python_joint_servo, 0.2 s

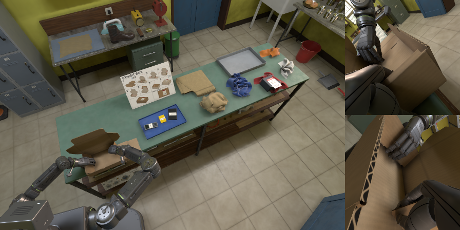R joints 75 56 -107 95 115 -15 -64, 539 -187 837, 33 8 -94, 30 93 19, 0, tips 10 36 101, 18 45 106, 3 45 105, -10 47 101, -23 49 91. L joints 46 26 -61 94 68 -64 -29, 476 0 837, 1 0 -100, -16 99 0, 51, tips 13 -12 106, 18 -74 105, 4 -78 105, -10 -78 102, -22 -73 92. Torso joints 727. Base. Camera -70 -502 2177, 51 -12 -85, -25 -97 -1
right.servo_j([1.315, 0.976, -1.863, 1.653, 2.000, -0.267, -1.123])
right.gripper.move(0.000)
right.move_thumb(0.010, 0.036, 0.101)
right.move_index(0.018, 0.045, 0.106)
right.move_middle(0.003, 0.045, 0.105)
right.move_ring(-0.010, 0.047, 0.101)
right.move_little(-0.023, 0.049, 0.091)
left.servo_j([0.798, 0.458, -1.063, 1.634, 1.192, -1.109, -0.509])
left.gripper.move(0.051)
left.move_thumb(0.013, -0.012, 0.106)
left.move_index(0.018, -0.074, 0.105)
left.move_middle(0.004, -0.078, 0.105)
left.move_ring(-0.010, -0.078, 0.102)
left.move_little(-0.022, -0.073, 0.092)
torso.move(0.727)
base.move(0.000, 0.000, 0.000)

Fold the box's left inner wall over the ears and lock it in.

right.servo_j([1.290, 0.962, -1.854, 1.630, 2.013, -0.274, -1.145])
right.move_thumb(0.016, 0.058, 0.090)
right.move_index(0.016, 0.027, 0.097)
right.move_middle(0.004, 0.037, 0.101)
right.move_ring(-0.010, 0.046, 0.100)
right.move_little(-0.024, 0.049, 0.091)
left.servo_j([0.795, 0.468, -1.060, 1.638, 1.198, -1.109, -0.516])
left.gripper.move(0.035)
left.move_thumb(0.013, -0.022, 0.104)
left.move_index(0.018, -0.063, 0.105)
left.move_middle(0.004, -0.071, 0.105)
left.move_ring(-0.010, -0.075, 0.102)
left.move_little(-0.023, -0.070, 0.092)
